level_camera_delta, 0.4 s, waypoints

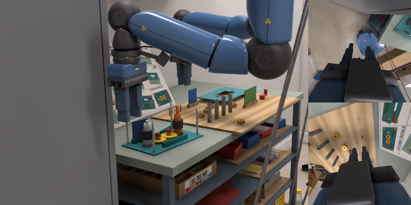R 100 329 1611, 0 100 0, -76 0 65, 17. L -67 277 1004, 0 100 0, 52 0 86, 39. Base. Camera 451, -1 24 97, 100 4 0

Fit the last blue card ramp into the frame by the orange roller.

R533516567501494500500 L500500500 B500500500
